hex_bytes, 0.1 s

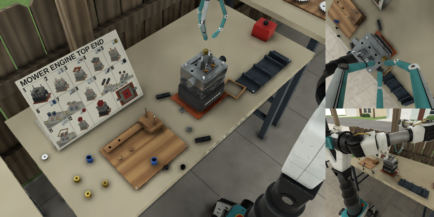R 171 749 945, 2 97 -24, 48 21 85, 29, tips 0 -20 200, 18 10 200, -18 11 200. Base. Camera 1024, 0 79 62, 100 0 0

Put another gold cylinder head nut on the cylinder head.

7FC810801800800800D5D80080080080080080080080080080682F800
